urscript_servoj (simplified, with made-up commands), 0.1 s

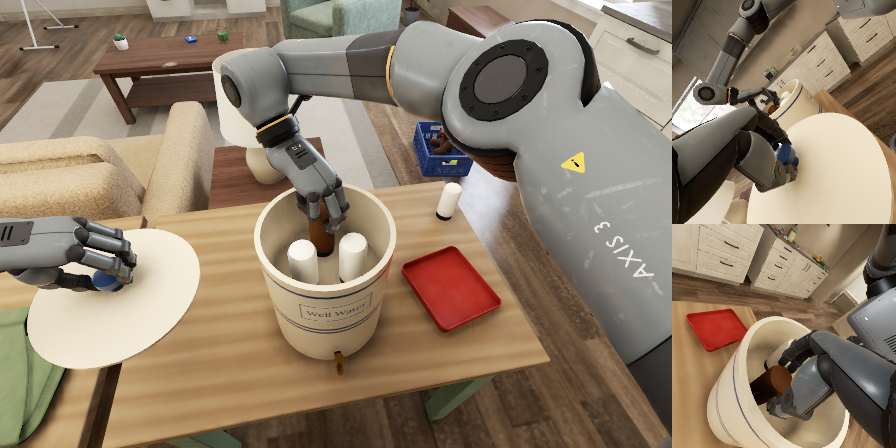R joints 110 7 -117 44 -45 110 -4, 503 60 275, 0 0 -100, -66 -75 0, 49, tips 16 13 124, 26 79 125, 6 79 124, -13 40 66. L joints -29 51 36 116 -67 85 107, 344 336 290, 19 -25 -95, -34 89 -30, 25, tips 17 -26 123, 25 -67 125, 6 -67 124, -14 -62 121. Torso joints 646. Camera 128 7 678, 65 4 -76, 7 -100 0
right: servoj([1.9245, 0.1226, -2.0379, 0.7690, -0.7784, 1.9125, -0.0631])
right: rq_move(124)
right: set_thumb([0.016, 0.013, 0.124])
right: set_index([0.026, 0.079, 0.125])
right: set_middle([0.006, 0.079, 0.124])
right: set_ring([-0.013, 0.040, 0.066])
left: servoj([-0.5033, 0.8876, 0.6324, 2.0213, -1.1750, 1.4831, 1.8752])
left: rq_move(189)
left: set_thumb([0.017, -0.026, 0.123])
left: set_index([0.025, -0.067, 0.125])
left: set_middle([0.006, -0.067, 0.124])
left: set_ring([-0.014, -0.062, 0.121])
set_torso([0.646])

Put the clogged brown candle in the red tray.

right: servoj([1.8405, 0.1866, -1.9981, 0.7393, -0.6155, 1.8846, 0.3439])
right: rq_move(123)
right: set_index([0.027, 0.079, 0.125])
left: servoj([-0.5052, 0.8886, 0.6381, 2.0255, -1.1717, 1.4845, 1.8789])
left: rq_move(228)
left: set_thumb([0.020, -0.051, 0.115])
left: set_index([0.023, -0.047, 0.117])
left: set_middle([0.006, -0.055, 0.119])
